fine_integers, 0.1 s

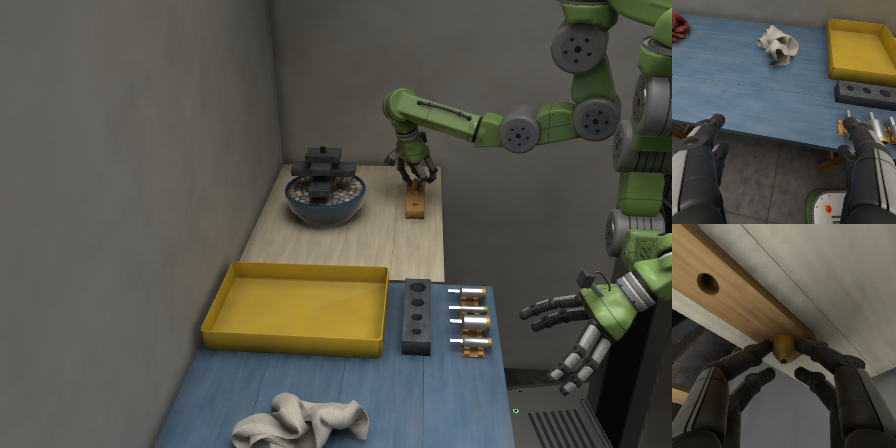R 384 -424 48, -26 -17 -95, 55 -83 0, 22, tips 18 -19 147, 18 19 147, -18 20 146, -18 -18 147. L 329 397 141, 76 -4 -65, -4 -100 1, 126, tips 18 74 147, 18 -74 147, -18 -74 147, -18 74 147. Base. Camera 696 1179 856, -4 -86 -50, -100 7 -4
38368,-42354,4812,28922,8758,-4541,2179,1843,-1876,14679,1842,1902,14670,-1842,1963,14649,-1842,-1833,14665,32896,39742,14074,28278,-481,13104,12610,1842,7400,14657,1842,-7409,14653,-1842,-7408,14653,-1842,7407,14654,0,0,0

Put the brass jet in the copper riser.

38371,-42360,4814,28921,8758,-4541,1932,1843,-1734,14651,1842,1798,14668,-1842,1468,14653,-1842,-1447,14679,32893,39736,14079,28268,-478,13120,12610,1842,7402,14656,1842,-7410,14652,-1842,-7410,14652,-1842,7410,14652,12,7,1
